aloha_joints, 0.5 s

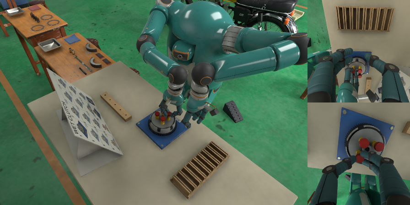R joints 101 -7 -58 56 70 -104 151, 403 201 108, 2 -9 -100, 32 -94 9, 10, tips 0 -14 144, 12 12 146, -12 15 146. L joints 137 90 -123 110 -68 77 36, 427 347 205, -1 1 -100, 100 -1 -1, 27, tips 0 23 145, 12 -22 146, -12 -22 146. Torso joints 459. Base. Camera 882 630 848, -46 -52 -72, -76 65 1
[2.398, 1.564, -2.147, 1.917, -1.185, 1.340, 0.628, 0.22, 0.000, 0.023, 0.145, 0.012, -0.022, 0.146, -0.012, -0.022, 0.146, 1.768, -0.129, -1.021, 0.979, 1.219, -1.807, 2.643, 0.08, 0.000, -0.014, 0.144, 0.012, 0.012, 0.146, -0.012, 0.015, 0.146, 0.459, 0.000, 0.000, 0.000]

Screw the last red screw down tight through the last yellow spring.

[2.398, 1.565, -2.147, 1.918, -1.185, 1.340, 0.628, 0.22, 0.000, 0.024, 0.145, 0.012, -0.022, 0.146, -0.012, -0.021, 0.146, 1.774, -0.128, -1.014, 0.987, 1.221, -1.813, 2.652, 0.10, 0.000, -0.016, 0.145, 0.012, 0.014, 0.146, -0.012, 0.017, 0.147, 0.459, 0.000, 0.000, 0.000]
